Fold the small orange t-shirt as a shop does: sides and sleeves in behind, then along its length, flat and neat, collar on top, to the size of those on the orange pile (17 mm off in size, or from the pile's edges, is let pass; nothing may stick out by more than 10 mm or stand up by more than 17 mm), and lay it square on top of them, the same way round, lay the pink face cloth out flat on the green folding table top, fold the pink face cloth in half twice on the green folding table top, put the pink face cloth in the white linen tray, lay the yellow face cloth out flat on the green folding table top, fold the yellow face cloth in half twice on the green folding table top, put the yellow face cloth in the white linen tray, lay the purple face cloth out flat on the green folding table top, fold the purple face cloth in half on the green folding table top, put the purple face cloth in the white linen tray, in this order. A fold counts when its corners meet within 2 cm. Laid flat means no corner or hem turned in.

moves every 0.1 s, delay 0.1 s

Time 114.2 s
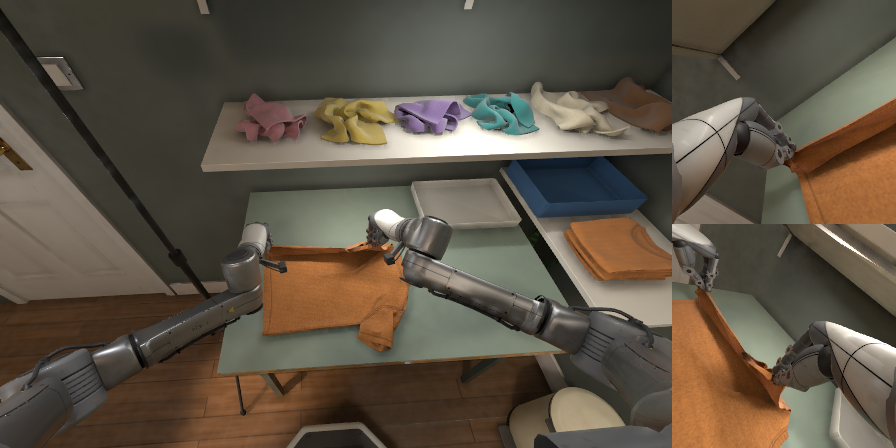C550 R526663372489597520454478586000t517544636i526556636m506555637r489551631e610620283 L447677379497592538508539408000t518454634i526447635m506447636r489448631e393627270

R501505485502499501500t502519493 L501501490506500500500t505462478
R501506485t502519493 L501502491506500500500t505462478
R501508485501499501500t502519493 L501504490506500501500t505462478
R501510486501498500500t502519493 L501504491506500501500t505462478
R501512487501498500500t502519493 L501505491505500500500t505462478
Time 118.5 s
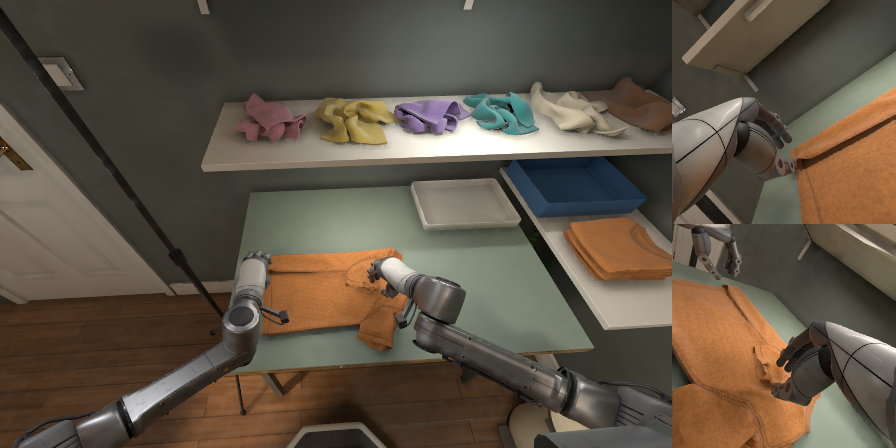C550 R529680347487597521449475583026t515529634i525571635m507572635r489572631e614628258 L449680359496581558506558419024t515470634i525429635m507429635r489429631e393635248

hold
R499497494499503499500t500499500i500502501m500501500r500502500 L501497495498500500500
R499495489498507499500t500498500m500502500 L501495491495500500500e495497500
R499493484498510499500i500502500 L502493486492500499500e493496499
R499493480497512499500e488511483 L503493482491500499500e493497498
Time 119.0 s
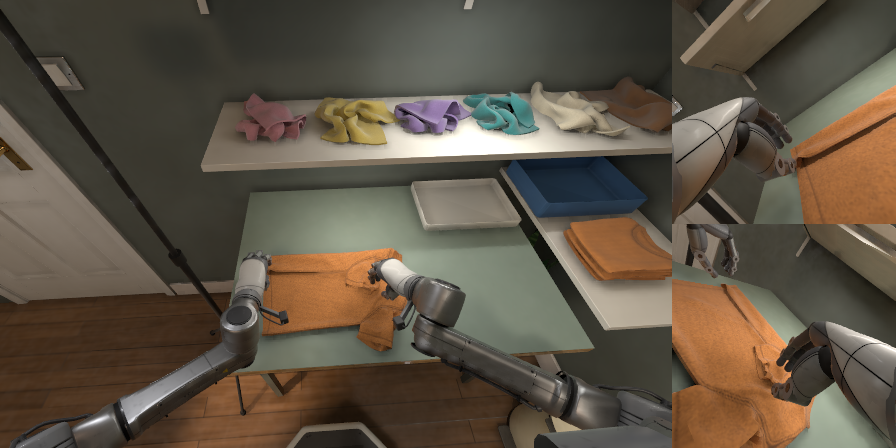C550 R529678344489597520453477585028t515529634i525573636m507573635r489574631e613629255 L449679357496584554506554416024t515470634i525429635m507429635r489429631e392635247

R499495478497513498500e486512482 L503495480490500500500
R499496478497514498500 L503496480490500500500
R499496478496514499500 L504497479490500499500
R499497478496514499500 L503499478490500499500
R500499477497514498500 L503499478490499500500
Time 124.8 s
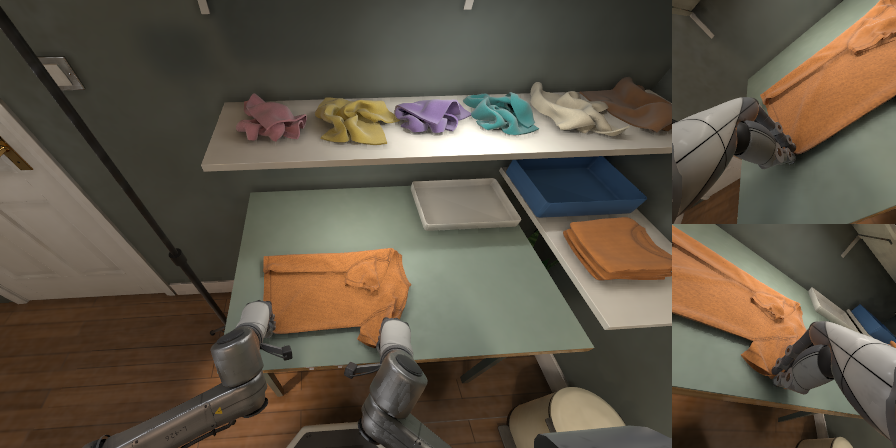C550 R530688309502600508525492597000t517542635i527554636m507554636r489552632e584643218 L455689320499600507509507401000t517459636i525447636m506448636r489448631e389634237

R502486498498500500500t502519494 L500493499499500500500t503478493
R501486502498499501500t502519494 L500493500498500500500t503478493
R501485504497498501500t502519493e501502511 L500493502497500500500t503478492
R501484506496498500500t502519493e501502515 L500494502496500500500t503478492
R500483507496498501500t502519493e499503516 L500494503495500499500t503478492
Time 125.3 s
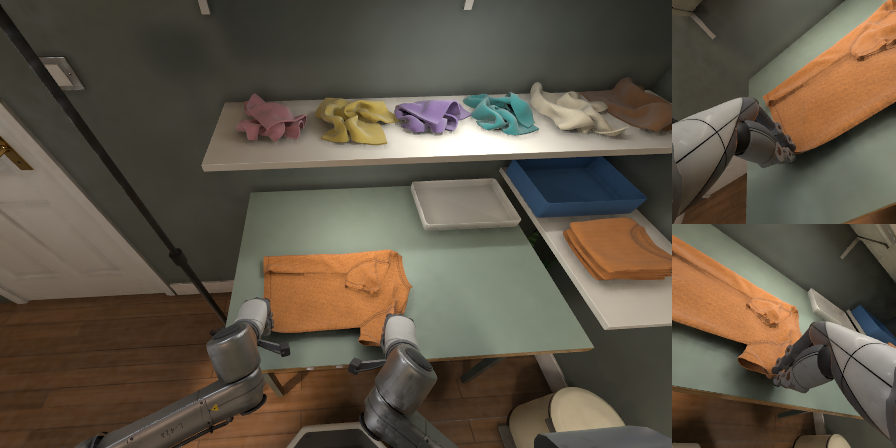C550 R531680309501600504523496597000t517542636i527554636m507554636r489552632e585643219 L454685321500600504510504401000t517459636i525446636m506448636r489449631e388634238

R500484508496497501500t502519493 L499495503494500499500t503478493
R500485508497497500500t502519493 L499495503494500500500t503478493
R500487509497497500500t502519493 L500495503494500500500t503478493
R500489509497497501500t502519493 L500495503495500500500t503479492i497510496
R500490509497497501500t502519493 L500495504496500500500t503479492
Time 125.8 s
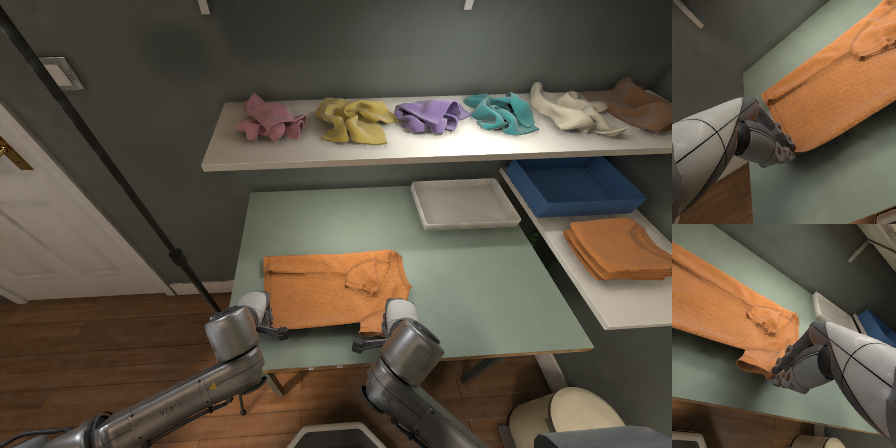C550 R530672313500600497518503598000t517542635i527554636m507554636r489552632e584644228 L454683322501600493510493401000t517459636i525446636m506447636r489449631e387633244

R500490510497497500500t502519493 L500495504495500499500t503479493
R500490511497497500500t502519493 L500496504495500499500t503479493
R500490512497496500500t502519493 L500496505496500500500t503479493
R499491513497496500500t502519493 L500496506495500500500t503479493
R499492513497496501500t502519493 L500496506495500500500t503479493
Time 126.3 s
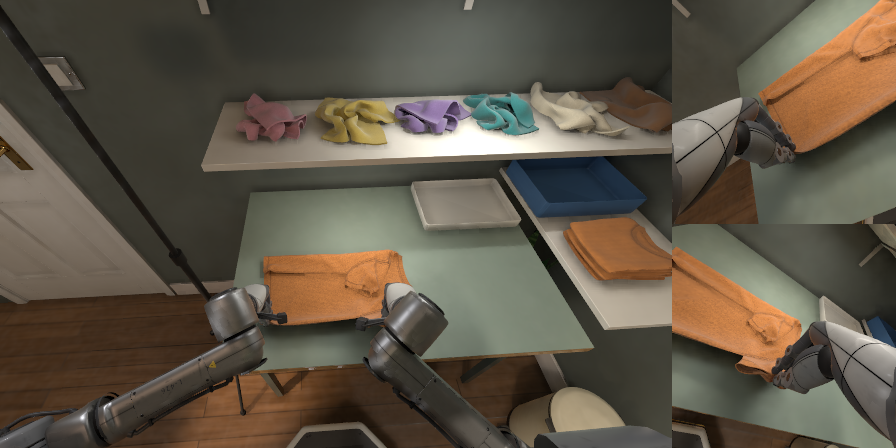C550 R530667318499600492513508599000t517542635i527554636m507554636r489552632e583645238 L454681324502599486509485402000t517458636i525446636m506447636r489449631e388632250

R500492514497496501500t502519493 L500496506495500500500t503479493e499496515
R500492515498496500500t502519493 L500497507495500500500t503479493
R499493516498495500500t502519494e502497524 L499497508495500500500t503479493
R499495515498495500500t502519494e502496523 L500497507496500499500t503479493
R499495514498496500500t502519493e500497520 L500497506496500499500t503479493
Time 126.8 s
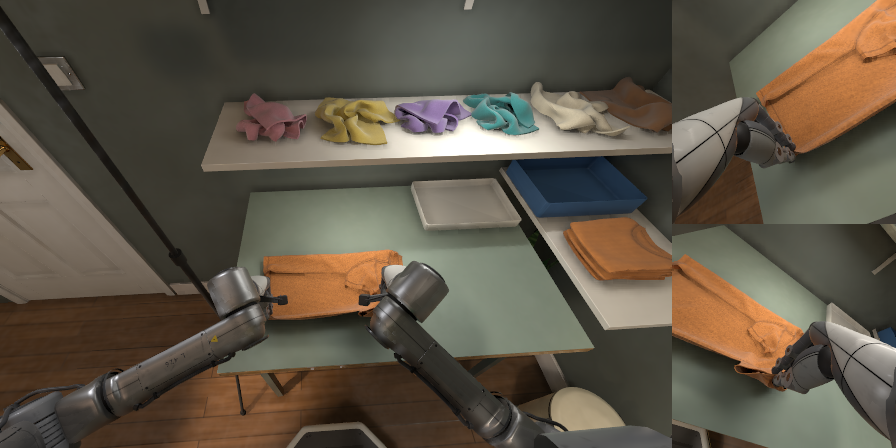C550 R530663327500599486504514599000t517542635i527554636m507554636r489552632e583645249 L454679328502597475509475404000t517458636i525445636m506447636r489449631e388630257

R499496512498497500500t502519493e500497517 L500497505496500500500t503479493
R499497509499497500500t502518493e500498513 L500498504t503479493
R500498506t502518493 L500499503499500500500t503479493
R500498503500499501500t502519493 Lt503479493
Rt502519494 Lt503479493
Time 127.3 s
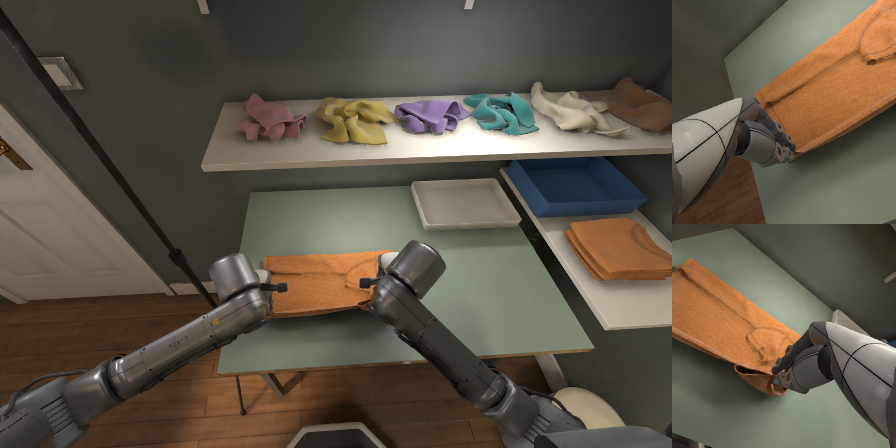C550 R529662333501598483498517598000t517542635i527554636m507554636r489552632e583643257 L454678330503595470509469405000t517458636i525445636m506447636r489449631e389629261

R501499499500500500500t502519494 Lt503479493
Rt502519494 L500499499t503479493
Rt502519493 Lt502480493
R500500499t502518493 Lt502480493
Rt502518493 Lt502480493
Rt502519493 Lt502480493
Rt502519494 Lt502480493
R500499500t502519494 L500499500499500500500t502479493
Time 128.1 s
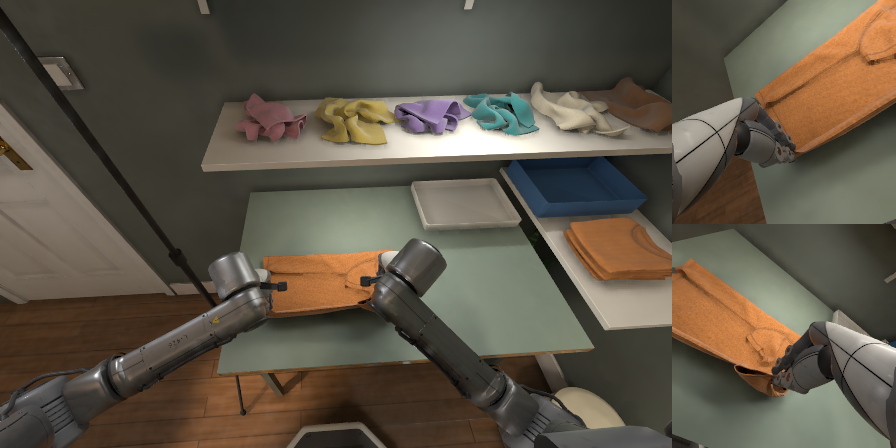C550 R529662334501598482497518598000t517542635i527554636m507554636r489552632e583643257 L454678331503595470509469405000t517458636i525445636m506447636r489449631e389629261

R500499504499499500500t502519494 L500499502498500500500t503479493
R500500509498498500500t502519493 L500499504497500499500t502480493
R499501513496497500500t502518493 L500500507495500499500t502480493
R499502515496496500500t502518493 L500501508494500500500t502480493
R499502516496495500500t502519493 L500501508493500500500t502480493
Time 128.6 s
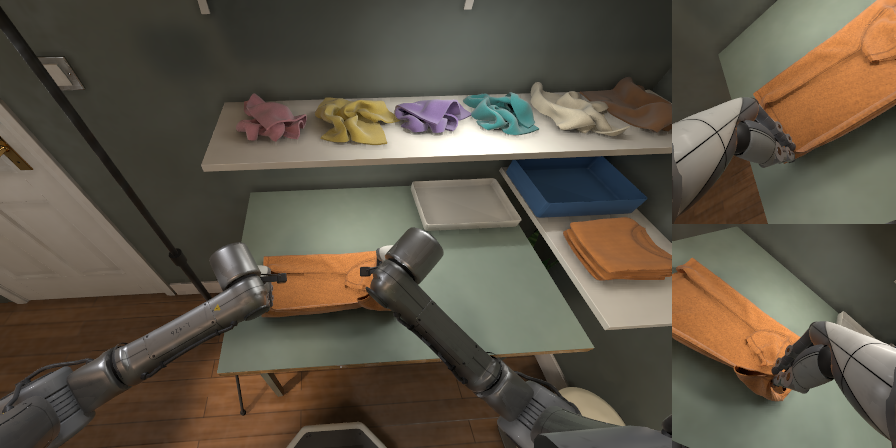C550 R529662338501598478494522597000t517542635i527554636m507554636r489552632e582642262 L453679333504593463509463407000t517458636i525445636m506447636r489449631e390628265

R499502516496496500500t502519494 L500500508494500499500t502480493
R499503515496496499500t502519494 L499500508494500499500t502480493
R499504514496496499500t502519494 L499501507494500500500t502480493
R499504514497496500500t502518493 L500501506494500500500t502480493
R499504514497496500500t502518493 L500501507495500499500t502480493
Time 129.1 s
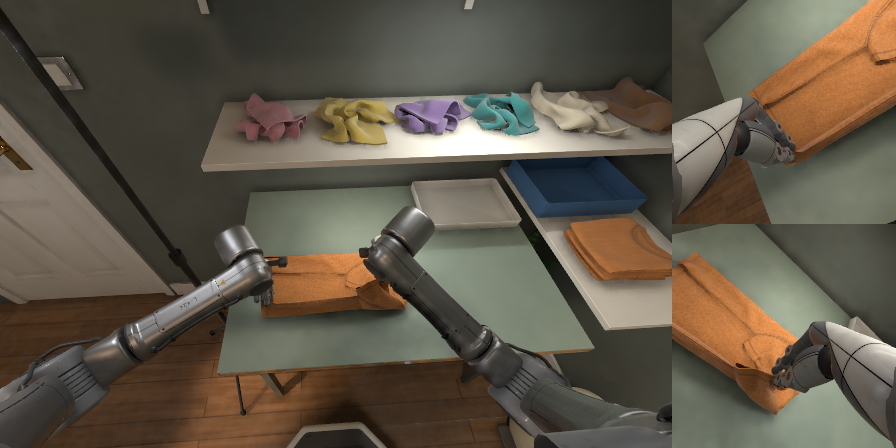C550 R528664347505595470486530594000t517543636i527554636m507554636r489552632e581639272 L453679337505588452508452413000t517458636i525445636m506447636r489449631e393627272

R499505513497496499500t502518493 L500501506495500499500t502480493
R499507513497495499500t502519494 L499502506495500500500t502480493
R499509513496495500500t502519494 L499503506494500500500t502480493
R499509513496496500500t502519494 L500503506494500499500t502480493
R499509512497496499500t502519493 L500503505495500499500t502480493
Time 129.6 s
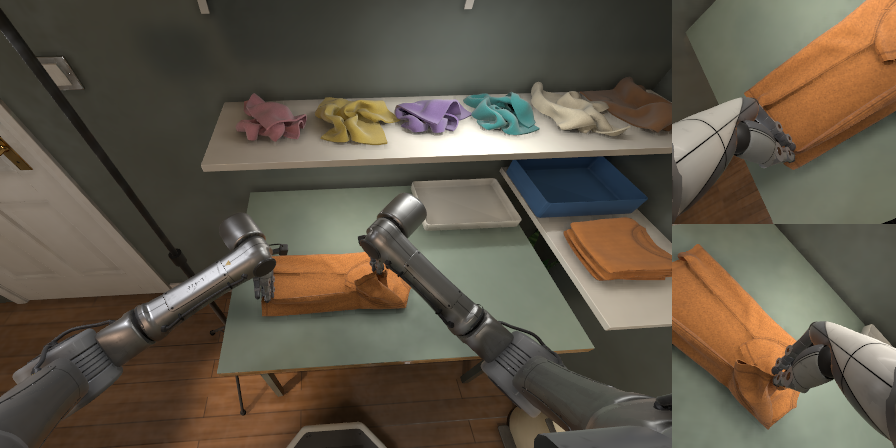C550 R527668354508593464479537591000t517543636i527554636m507554636r489552632e579636281 L453681340505582444508443418000t517458636i525445636m506447636r489449631e396625278

R499510512498496499500t502518493 L499503504496500500500t502480493
R498510511498496500500t502518493 L499503504496500500500t502480493
R499510510497496500500t502518493 L500504504496500500500t502480493
R499511510498497499500t502519494 L500504504496500500500t502480493
R499511510499497499500t502519494 L500504504496500499500t502480493
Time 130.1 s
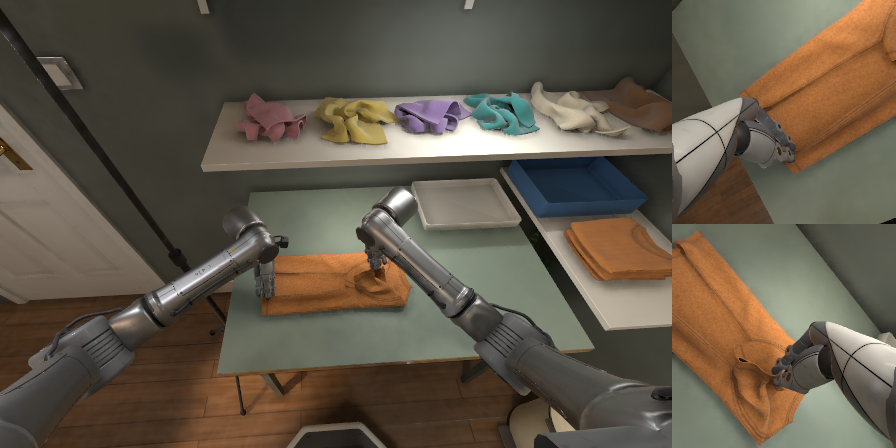C550 R527675361513590459472543586000t517542635i527554636m507553636r489552632e577633288 L453683343506576435507435424000t517458636i526445636m506447636r489449631e399624283

R499511510499497499500t502519494 L500504503497500499500t502480493
R499511509498497500500t502519493 L500504502497500500500t502480493
R499511507499498500500t502518493 L499503502497500500500t502480493
R500509506500498500500t502518493 L500502502498500500500t502480493
R500507504t502518493 L500502501t502480493
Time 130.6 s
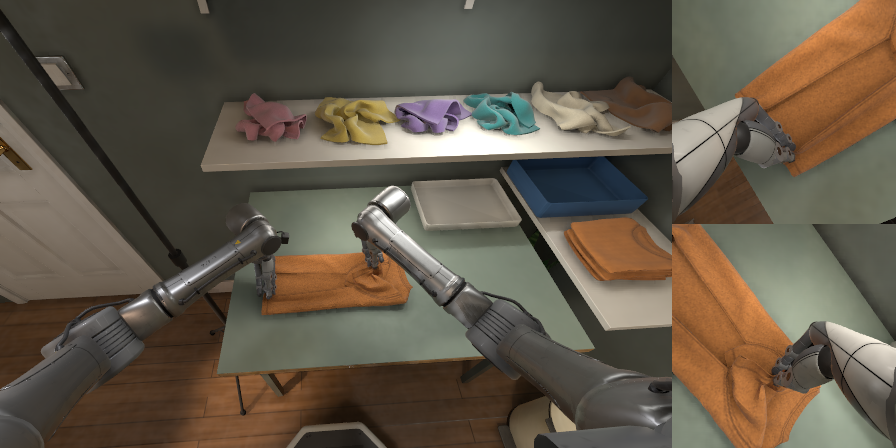C550 R526681366516588456469547583000t517542635i527554636m507554636r489552632e574630293 L452686344507571430507430429000t517458636i526445636m506447636r489449631e402623286

R500504502500499500500t502519494 L501501500500500500500t502480493
R500501500t502519494 L500500499t502480493
Rt502519494 Lt502480493
Rt502518493 Lt502480493
Rt502518493 Lt502480493
Rt502518493 Lt502480493
Rt502519494 Lt502480493
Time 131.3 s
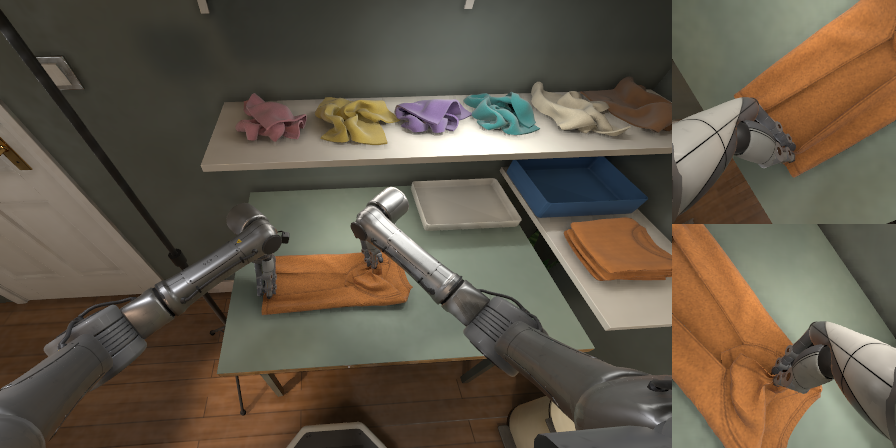C550 R526683367517588456467547582000t517543635i527554636m507554636r489552632e573630294 L452686345507571430507430429000t517458636i526445636m506447636r489449631e403623287

Rt502519494 Lt502480493
Rt502519494 Lt502480493
Rt502518493 L500499499499500500500t502480493
Rt502518493 Lt502480493
Rt502518493 L501499499t502480493
Rt502518494 Lt502480493
Rt502519494 Lt502480493
Rt502519494 Lt502480493
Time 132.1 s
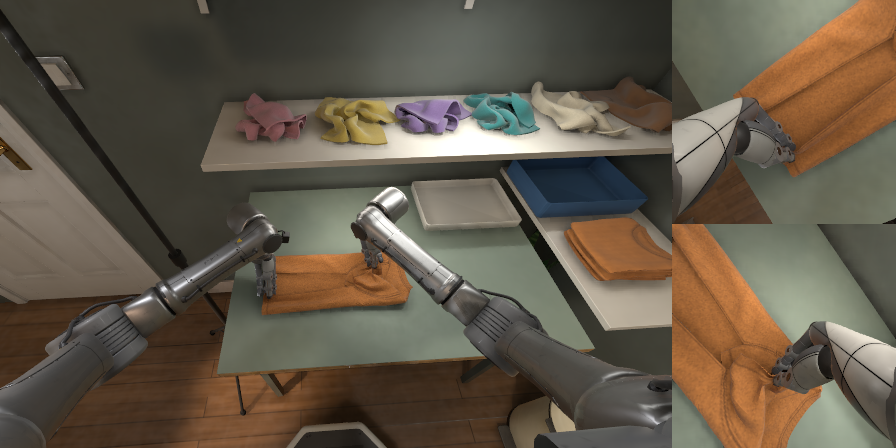C550 R526683367517588456467547582000t517543636i527554636m507554636r489552632e573630294 L452686345507570429507429430000t517458636i526445636m506447636r489449631e403623287

Rt502518493 Lt502480493
Rt502518493 Lt502480493
Rt502518493 Lt502480493
Rt502519494 Lt502480493
Rt502519494 Lt502480493
Rt502519494 Lt502480493
Rt502518493 Lt502480493
Rt502518493 Lt502480493
Rt502518493 Lt502480493
Rt502518494 Lt502480493
Rt502519494 Lt502480493
Rt502519494 Lt502480493
Rt502518493 Lt502480493
Rt502518493 Lt502480493
Rt502518493 Lt502480493
Rt502518494 Lt502480493
Rt502519494 Lt502480493
Rt502519494 Lt502480493
Rt502519493 Lt502480493
Rt502518493 Lt502480493
Rt502518493 Lt502480493
Rt502518493 Lt502480493
Rt502519494 Lt502480493
Rt502519494 Lt502480493
Rt502519494 Lt502480493
Rt502518493 Lt502480493
Rt502518493 Lt502480493
Rt502518493 Lt502480493
R500499500t502518494 L500499500t502480493
R500499502t502519494 L500499501t502480493
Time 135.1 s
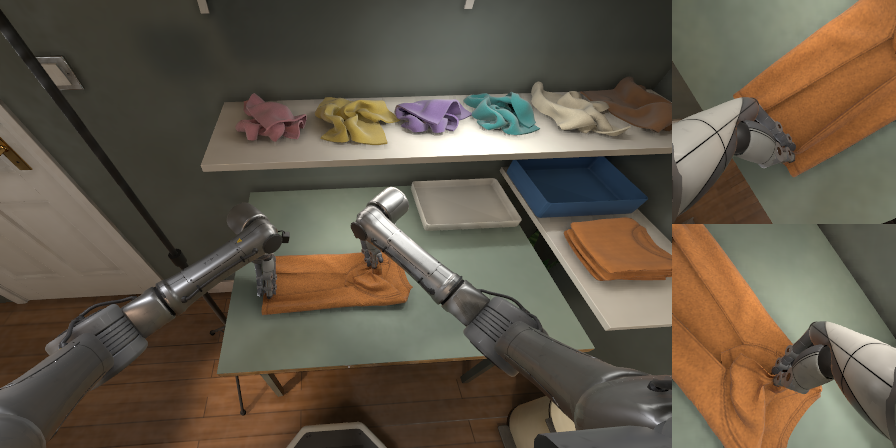C550 R526683367517588456467547582000t517543635i527554636m507554636r489552632e573630294 L452686345507570429507429430000t517458636i526445636m506447636r489449631e403623287

R500499503501500500500t502519494 L500499502t502480493
R500499504502500501500t502518493 L500500504t502480493
R500499505503500501500t502518493 L500500504t502480493
R500500505503500501500t502518493 L500499504t502480493
R500500505502500501500t502518494 L500499504t502480493
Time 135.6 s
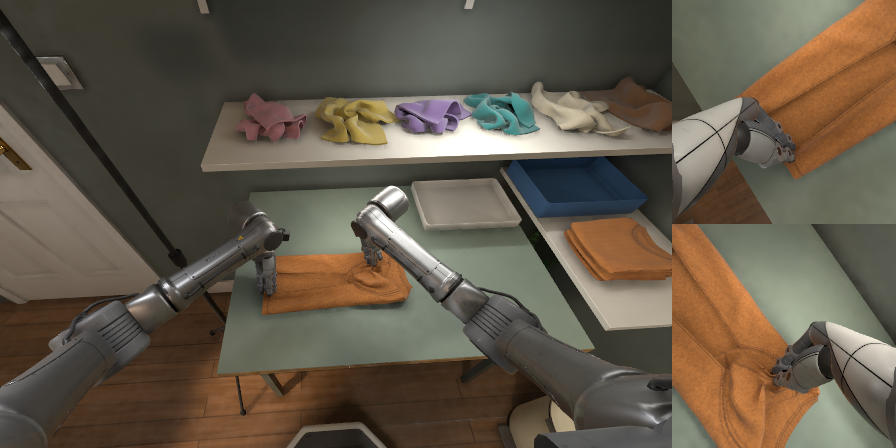C550 R526683369516589458467545583000t517543635i527554636m507554636r489552632e573629295 L452687346507570429507429430000t517458636i526445636m506447636r489449631e404622288

R500499505502500501500t502519494 L500499504t502480493
R500499504502500501500t502519494 L500500504t502480493
R500500502t502519493 L500500502501500500500t502480493
R500499500501500500500t502518493 L500499500t502480493
R500499499t502518493 L500499499t502480493
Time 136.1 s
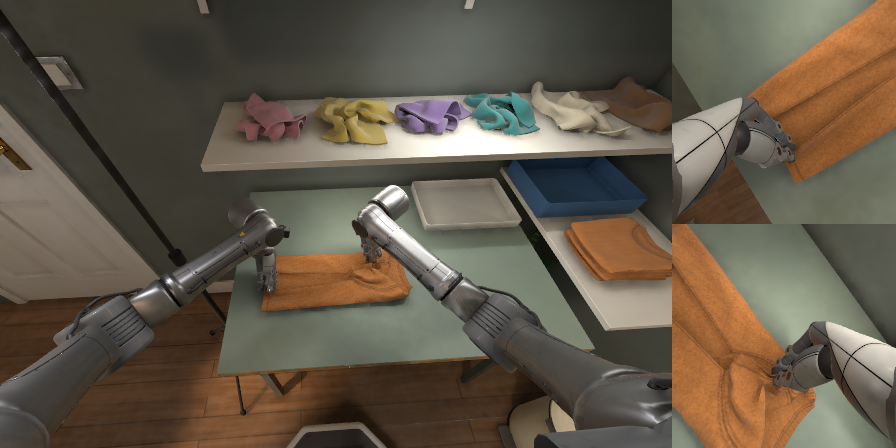C550 R526684372515591461466541585000t517543636i527555636m507554636r489552632e573629295 L452687349507571430507429430000t517458636i526445636m506447636r489449631e405621290

Rt502518493 Lt502480493
Rt502518494 Lt502480493
Rt502519494 Lt502480493
Rt502519494 Lt502480493
Rt502519494 Lt502480493
Rt502518493 Lt502480493
Rt502518493 Lt502480493
Rt502518493 Lt502480493
Rt502518493 Lt502480493
Rt502519494 Lt502480493
Rt502518494i496491497m500494497 Lt502481493i497510496m500506497
R500498500t501509496i498499499m500501498r500506500 L500497500t501490496i499503498m501499498r500494500
R500497500t499496498i500510500m500512499r500511500 L500495500t499503498i500492500m501488500r500486500
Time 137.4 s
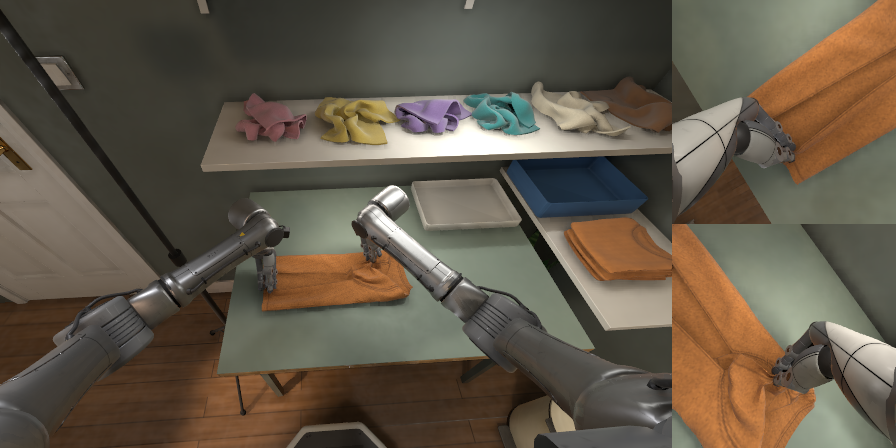C550 R526684372515591462466541585000t517543635i526555636m507554636r489552632e573629295 L452687349507571430507429429000t517458636i525445636m506447636r489449631e405621290

R500497500t498488499i500515501m499512499r500515500 L500494501t498510499i500485501m500486500r500483500
R500497500t498486500i499517500m500514500r500509499 L500495501t498513499i499486499m500486499
R501497500t498491500i499508499m500508500r500509500 L500495500t499509500i499493499m500493499
R501497500m500504500 L500495500
hold
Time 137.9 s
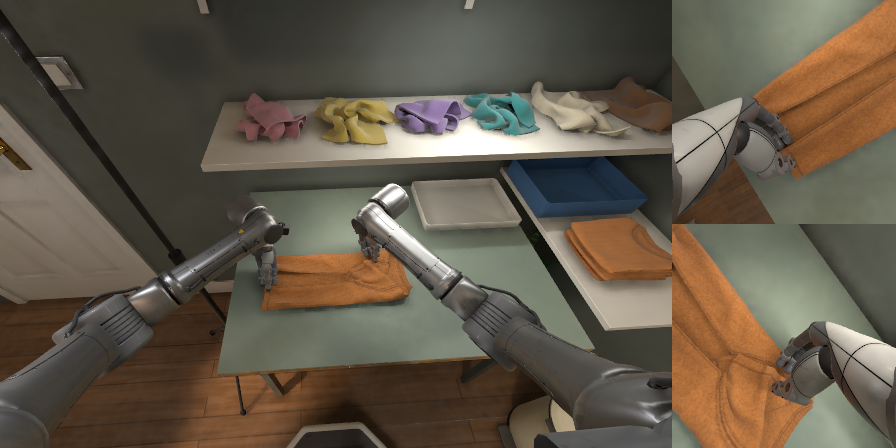C550 R526683373515591462466541585024t515531634i525572636m507570635r489567631e573629296 L452685350507571430507430429022t515468634i525430635m507430635r489431631e405620291

Ri500499500
Lt500499500
hold
Rt500501500
R500499499
R500498499501500501500 L501498499
R500496500505500502500 L500495501503500501500
R501493500508501503500 L500490503507500501500
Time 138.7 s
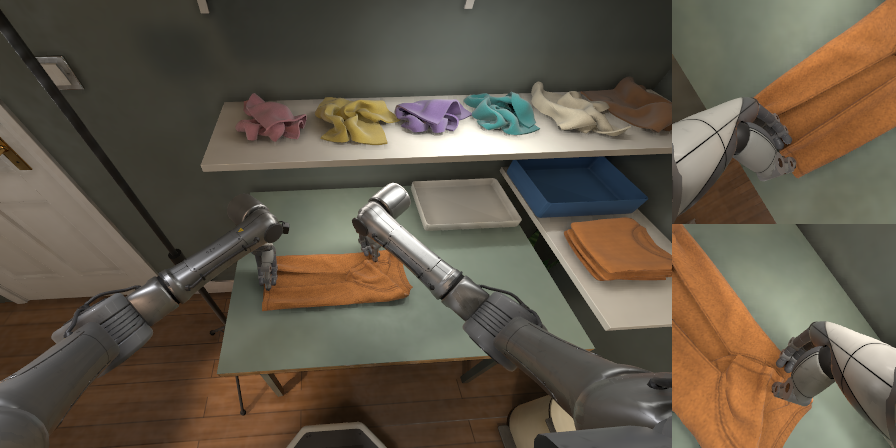C550 R526682373515591462466540585024t515531634i525570635m506571635r489571632e573629296 L452684350507571430507429429022t515468634i524430635m507430635r489430631e405620291

R501490499511500504500 L500487503510500501500
R501488499512500505500 L499486502512500501500e487499492
R501487498511500505500 L499487500513500501500
R501488497511499504500 L498488499514500501500
R502489497510499504500 L498489498514500501500
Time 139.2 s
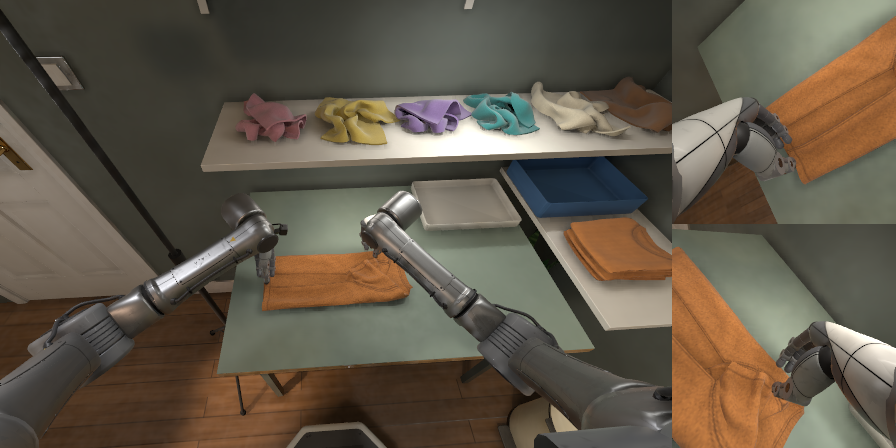C550 R526677374507598483464518591024t515531634i525570635m506571635r489571632e578633288 L451678353505585447508447416022t515468634i524430635m507430635r489430631e399620287

R502489496509499504500 L498489498514500501500
R502490495508498503500 L498490497514500501500
R503491495507498503500e511501491 L497492497513500501500
R502492496505499502500 L498495497510500501500
R502495497503499501500 L499497498506500501500
